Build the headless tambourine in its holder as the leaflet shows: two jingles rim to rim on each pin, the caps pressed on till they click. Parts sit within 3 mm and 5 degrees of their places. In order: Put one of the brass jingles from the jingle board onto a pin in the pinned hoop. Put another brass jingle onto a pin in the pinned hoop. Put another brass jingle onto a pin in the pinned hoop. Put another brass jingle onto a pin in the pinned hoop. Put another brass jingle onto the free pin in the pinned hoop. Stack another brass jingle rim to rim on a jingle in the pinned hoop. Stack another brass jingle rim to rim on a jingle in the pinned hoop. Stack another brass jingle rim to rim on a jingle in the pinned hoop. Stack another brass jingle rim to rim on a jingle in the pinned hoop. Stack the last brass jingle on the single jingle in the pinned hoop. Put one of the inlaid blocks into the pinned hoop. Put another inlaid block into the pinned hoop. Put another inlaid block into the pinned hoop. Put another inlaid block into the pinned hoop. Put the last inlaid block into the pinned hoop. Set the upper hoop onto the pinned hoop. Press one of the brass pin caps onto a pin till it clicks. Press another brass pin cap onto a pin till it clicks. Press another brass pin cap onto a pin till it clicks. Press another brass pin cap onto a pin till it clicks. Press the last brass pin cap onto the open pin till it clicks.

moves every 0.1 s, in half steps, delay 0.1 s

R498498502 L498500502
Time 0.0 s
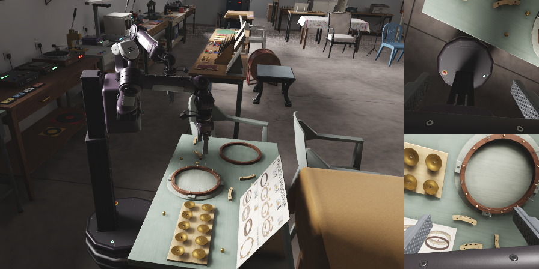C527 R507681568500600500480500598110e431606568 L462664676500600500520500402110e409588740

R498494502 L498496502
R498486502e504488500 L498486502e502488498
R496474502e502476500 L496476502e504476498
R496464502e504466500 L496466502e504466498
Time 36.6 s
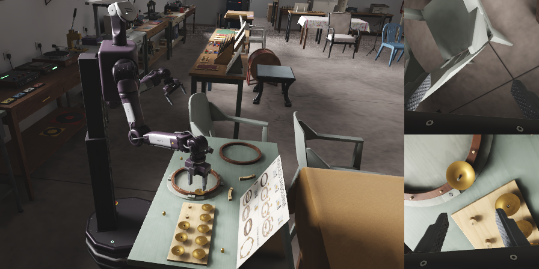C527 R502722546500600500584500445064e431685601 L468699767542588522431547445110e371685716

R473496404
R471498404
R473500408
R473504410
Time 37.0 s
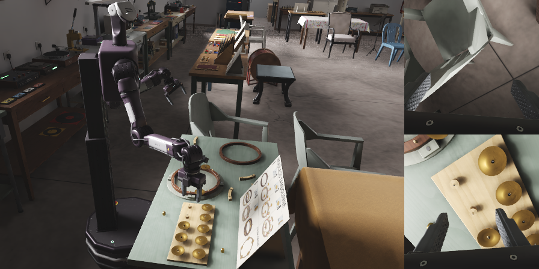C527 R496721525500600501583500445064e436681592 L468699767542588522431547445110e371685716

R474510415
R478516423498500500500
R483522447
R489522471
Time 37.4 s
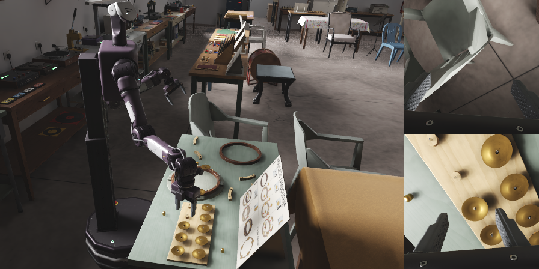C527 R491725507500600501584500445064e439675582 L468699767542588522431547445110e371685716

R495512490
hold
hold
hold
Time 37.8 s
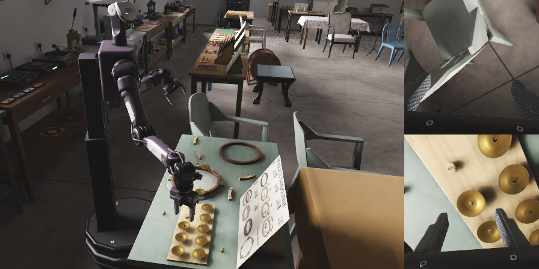C527 R490727504500600500584500445064e440673579 L468699767542588522431547445110e371685715

R498514502
R498528502
R498536502
R498536502
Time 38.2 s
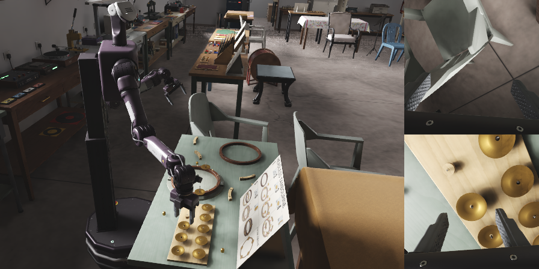C527 R490732504500600500584500445064e440673580 L468699767542588522431547445110e371685716

R498532502
R498524502
R498512502
R498502502
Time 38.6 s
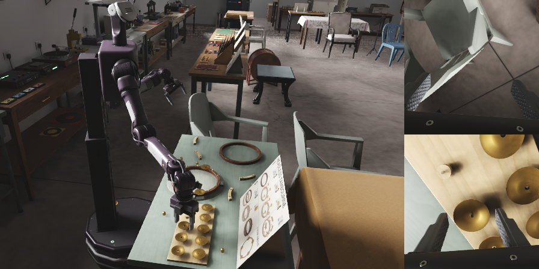C527 R490739504500600500584500445064e440673579 L468699767542588522431547445110e371685716

hold
R498498502500500500460
R498498502500500500460
R498496500500500500460
R498496500500500500460
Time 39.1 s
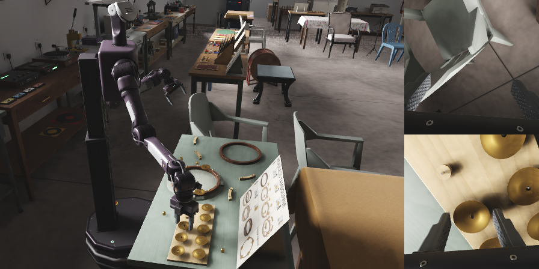C527 R490739504500600500584500445050e440673579 L468699767542588522431547445110e371685716

R498498502500500500490
R498498502500500500490
R498498502500500500490
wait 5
R498478502
R500456504
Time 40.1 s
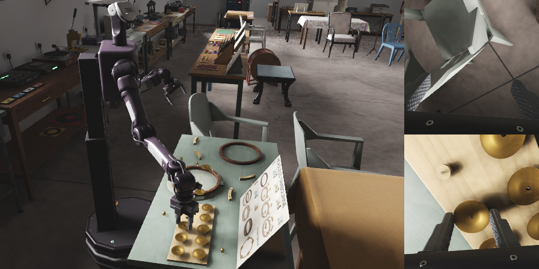C527 R490739504500600500584501445049e441673579 L468699767542588522431547445110e371685716

R503438514
R508430530500500500500
R521440553
R532460574
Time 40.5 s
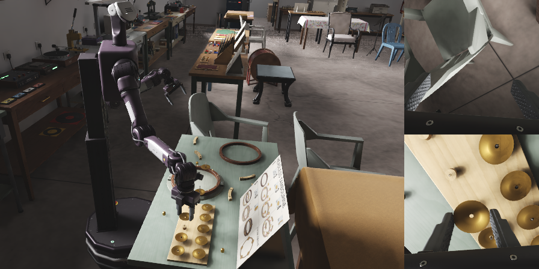C527 R492727507500600500584500445049e439675581 L468699767542588522431547445110e371685716

R538478586
R539492592
R541498594
R541498594
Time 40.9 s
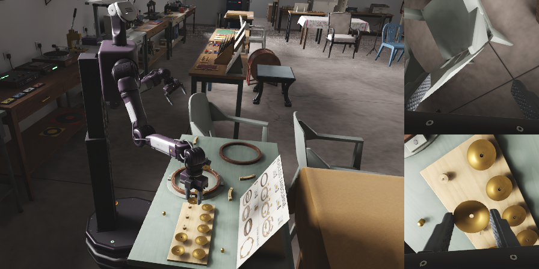C527 R500721525500600500583500445049e438679590 L469699767542588522431547445110e371685716

R541498594
R541500594
R541500594e504508534
R541498594
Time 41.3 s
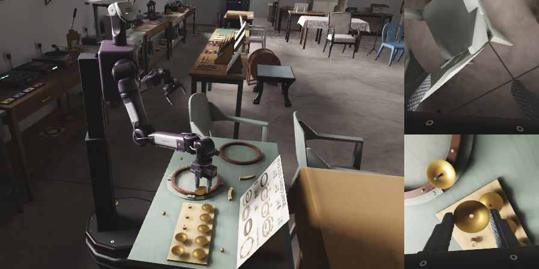C527 R510722546500600500584500445049e437682597 L468699767542588522431547445110e371685716

R541498594
R539498592
R539498590
R536498584
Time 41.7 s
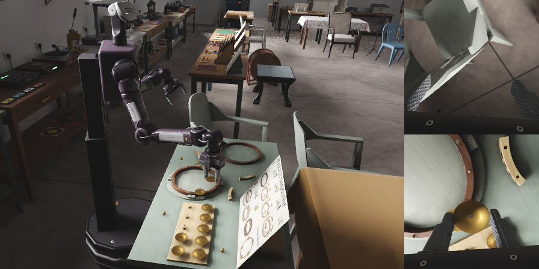C527 R520722567499600500583500445049e439683602 L468699767542588522431547445110e371685716

R527500563
R518498543
R507498522
hold
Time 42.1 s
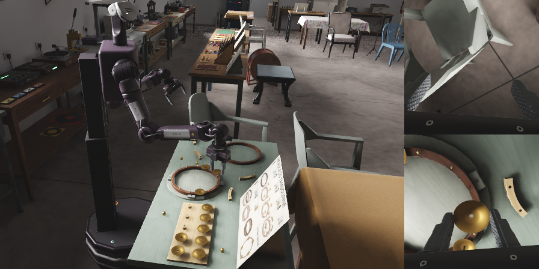C527 R527722581500600500583500445049e442682605 L469699767542588522431547445110e371685716

hold
R498498500
R500500502
R507506512
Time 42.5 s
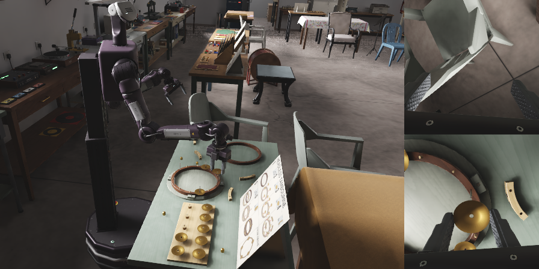C527 R527722582500600500584500445049e442682606 L468699767542588522431547445110e371685716

R513512521
R511518521
R505522514
R500522506
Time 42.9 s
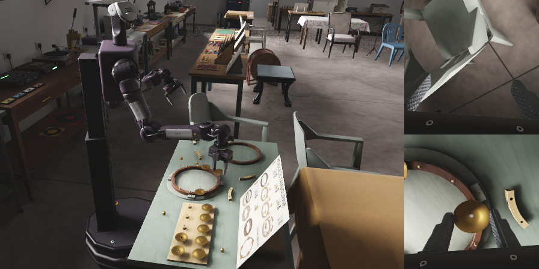C527 R530725585499600500583500445049e443682607 L469699767542588522431547445110e371685716

R498520502
R498528500
R498538500
R498538500
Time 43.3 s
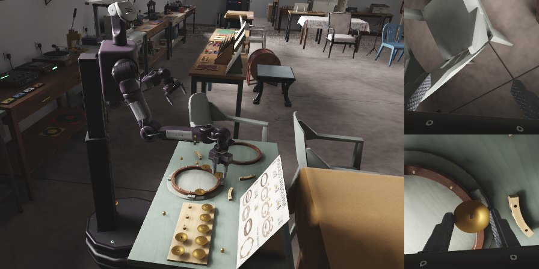C527 R530731586500600500583500445049e443682608 L468699767542588522431547445110e371685716

R498532502
R498518502
hold
hold
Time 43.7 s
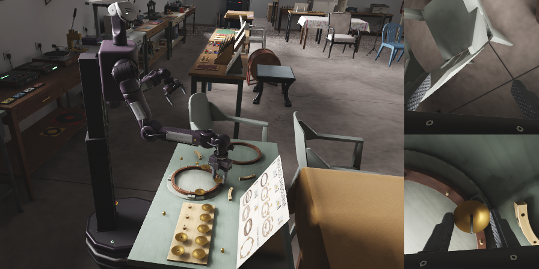C527 R530738586500600500584500445049e443682610 L469699767542588522431547445110e371685716

R498498500500500500512
hold
hold
hold
hold
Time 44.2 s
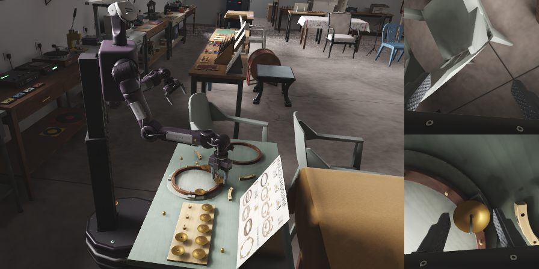C527 R530738586500600500584500445061e443682610 L468699767542588522431547445110e371685716

hold
R498480502
R498460502
R498442500
R496434500
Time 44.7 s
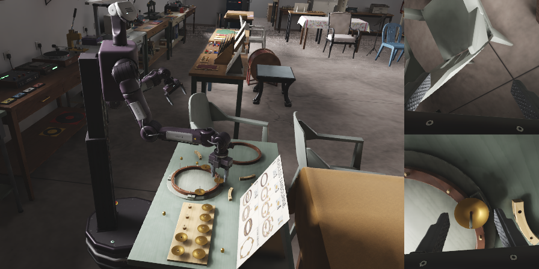C527 R530734586500600500584500445061e443682609 L469699767542588522431547445110e371685716

R498440500
R498458500
R498478502
hold
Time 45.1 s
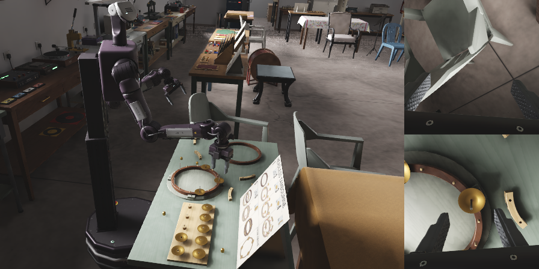C527 R530722586500600500584500445061e444682606 L468699767542588522431547445110e371685716

hold
hold
B499497501
B495490505
B489479510
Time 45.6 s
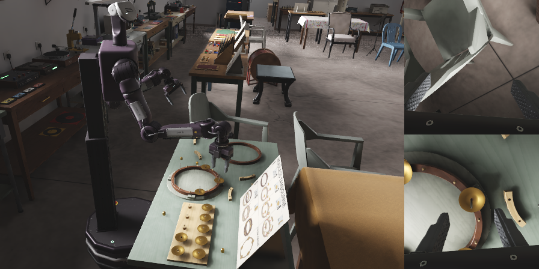C527 R530721586500600500584500445061e444682606 L468699767542588522431547445110e371685715

B483467514
B478458518
B475451521
B473447523
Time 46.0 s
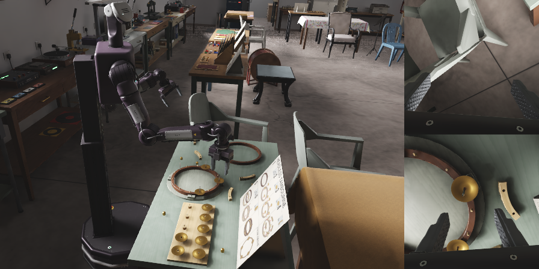C527 R529721578500600500586500449061e442682594 L460699756541588524434547442110e364685700

B473445525
B473445525
B474448523
B477453521
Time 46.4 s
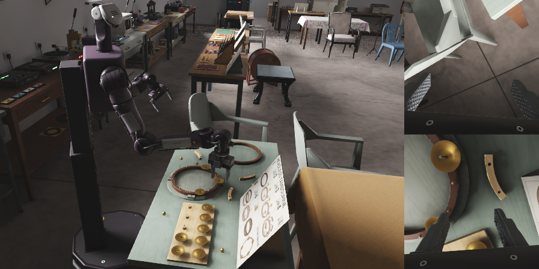C527 R529721562500600500589500455061e441682572 L447699735539588527438547437110e356685672

B480460518
B484469513
B490480509
B496491504
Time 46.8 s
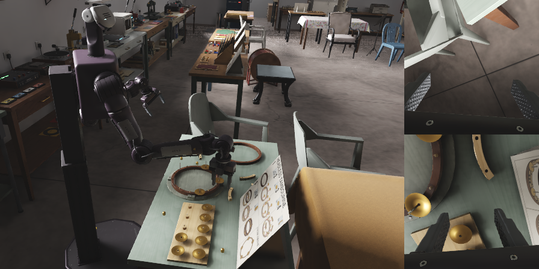C527 R530721550500600500592501460061e442682556 L438699718538588530442547434110e351685651

hold
hold
hold
hold
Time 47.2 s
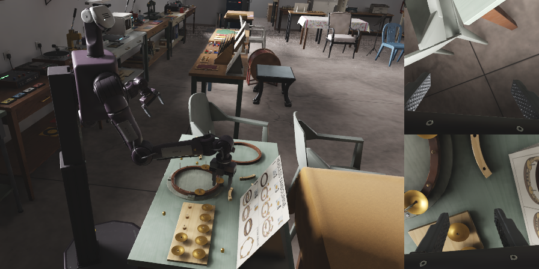C527 R530721550500600500592500461061e442682554 L437699717538588529442547433110e351685648

hold
hold
hold
hold
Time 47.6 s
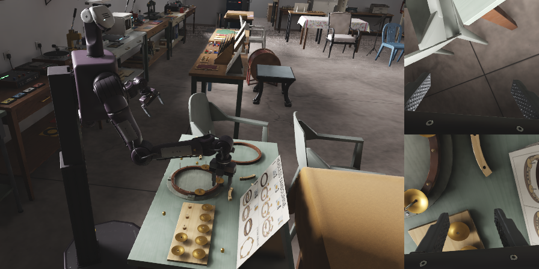C527 R530721549500600500592500461061e442682554 L437699716538588530442547433110e350685648

hold
R487498483500500500503
R474498465500498500500
R459498442
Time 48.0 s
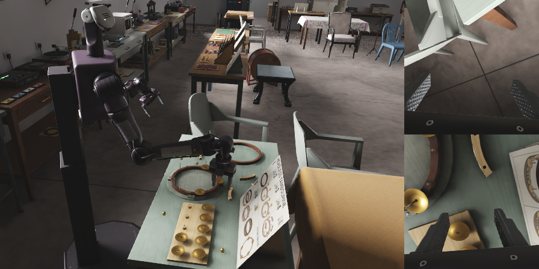C527 R529721548499600500592500461061e441682553 L437699717538588530442547433110e350685648

R448498425500498500500
R442498417500496500500
R440498417
R440498417500496500500
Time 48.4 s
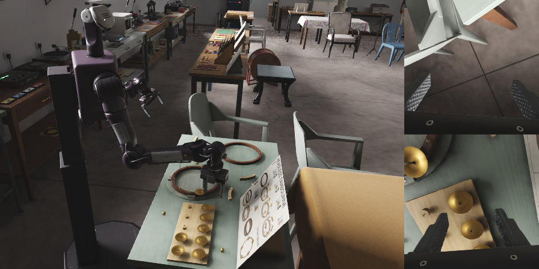C527 R519721532500600500593500463064e433685550 L437699716538588530442547433110e350685648

R442498415
R442498415498498500500
R442500415498496500500
R442502417
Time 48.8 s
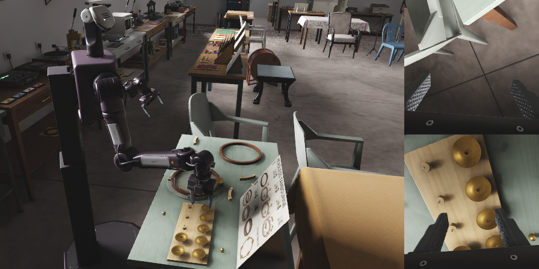C527 R506721513500600500594500465064e425686548 L437699716538588530442547433110e350685648

R442504419500498500500
R446510423500498500500
R452518431498496500500
R465522450
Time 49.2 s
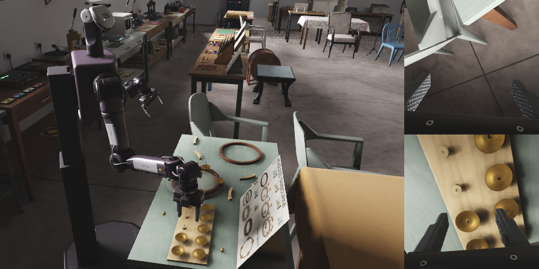C527 R494723495501600501594500467064e422687547 L437699716538588530442547433110e351685649

R479524473
R491514489
R496504498
hold
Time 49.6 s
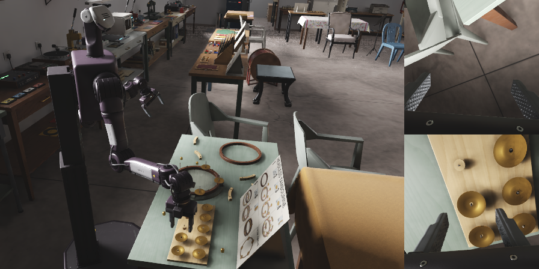C527 R489728488500600500595500468064e421687546 L437699716538588530442547433110e351685649

hold
R496510502
R496524500
R498534500
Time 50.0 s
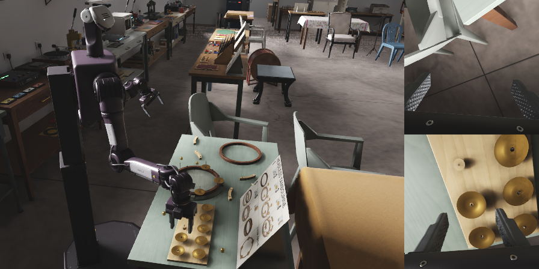C527 R488730488500600500595500468064e421687546 L437699716538588530442547433110e351685649

R500538502500500500500
R498534502
R498524500500500500500
R498512500
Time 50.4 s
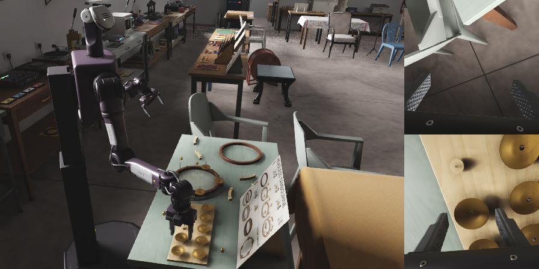C527 R488738487500600500595500468064e421687548 L437699716538588530442547433110e351685649

hold
R498498502
R498498502500500500460
R498498502500500500460
R498498500500500500460
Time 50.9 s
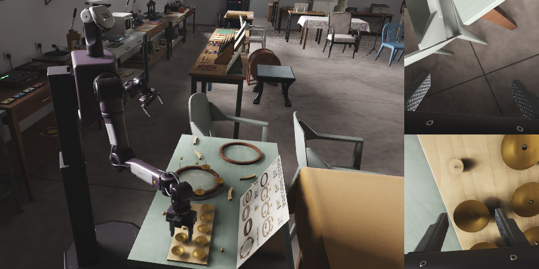C527 R488739488500600500595500468064e421687548 L437699716538588530442547433110e351685649

hold
R498498500500500500460
R498498502500500500490
R498498502500500500490
R498498500500500500490
hold
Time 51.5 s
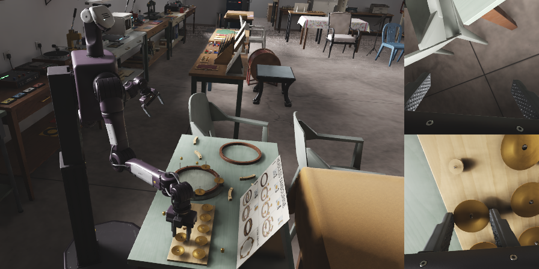C527 R488739487499600500595501468048e422687548 L437699716538588530442547433110e351685649

hold
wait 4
R498478502
R498456504
R499438516
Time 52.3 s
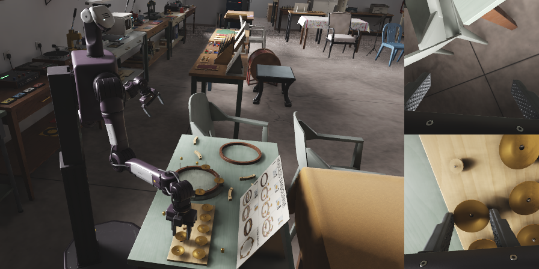C527 R489736487500600500595501468048e421687547 L437699716538588530442547433110e351685649

R502430532
R505442556500500500500
R508460579e481506521
R511478595
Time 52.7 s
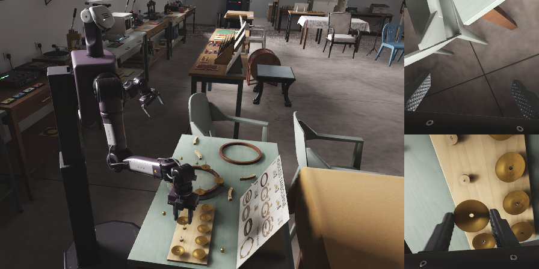C527 R490723497500600500595500468048e419687547 L437699716538588530442547433110e351685649

R511490601
R509496603
R505498600
R501500602
